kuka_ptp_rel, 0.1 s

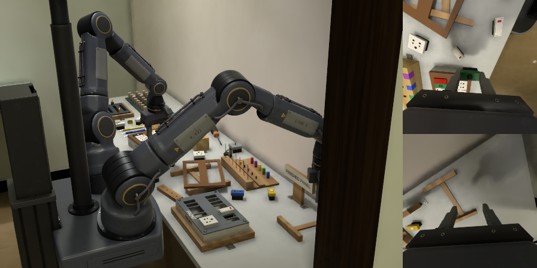R joints -3 51 -19 65 -6 62 18, 601 -287 871, 0 0 -100, -40 -92 0, 60. L joints 31 13 4 118 -37 43 -83, 332 405 880, -2 11 -99, -99 -14 0, 43. Torso joints 485. Base. Camera -200 -1285 1576, 37 86 -36, 92 -40 -2

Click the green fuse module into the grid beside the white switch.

L: PTP_REL {A1 -3.82, A2 0.31, A3 1.11, A4 2.05, A5 -1.66, A6 0.22, A7 6.21}
L: GRIP(33.1)
